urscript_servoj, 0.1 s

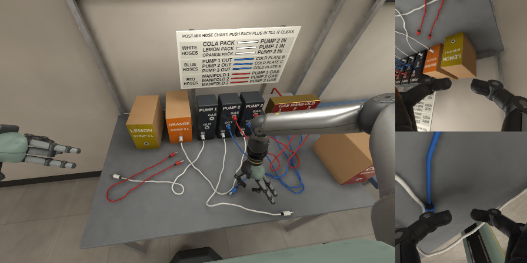R joints 87 44 -122 100 -66 12 -85, 384 -267 46, -37 6 -93, -63 -75 20, 25, tips 0 -22 129, 23 102 129, 0 20 131, -23 103 129. L joints 127 100 -114 123 -62 8 -7, 491 389 333, 55 -38 -75, 58 82 0, 25, tips 0 22 129, 23 -103 129, 0 -21 130, -23 -102 129. Torso joints 813. Base. Camera 132 -9 738, 66 -9 -74, -13 -99 0
servoj([1.5174, 0.7752, -2.1301, 1.7384, -1.1555, 0.2077, -1.4862]) # right
rq_move(205) # right
set_thumb([0.000, -0.022, 0.129]) # right
set_index([0.023, 0.102, 0.129]) # right
set_middle([0.000, 0.020, 0.131]) # right
set_ring([-0.023, 0.103, 0.129]) # right
servoj([2.2208, 1.7444, -1.9932, 2.1497, -1.0867, 0.1475, -0.1221]) # left
rq_move(204) # left
set_thumb([0.000, 0.022, 0.129]) # left
set_index([0.023, -0.103, 0.129]) # left
set_middle([0.000, -0.021, 0.130]) # left
set_ring([-0.023, -0.102, 0.129]) # left
set_torso([0.813])
set_base([0.000, 0.000, 0.0000])

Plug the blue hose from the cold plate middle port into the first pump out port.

servoj([1.5168, 0.7776, -2.1281, 1.7351, -1.1516, 0.2029, -1.4814]) # right
rq_move(204) # right
set_index([0.023, 0.103, 0.129]) # right
set_ring([-0.023, 0.103, 0.130]) # right
set_base([0.000, 0.000, 0.0001])
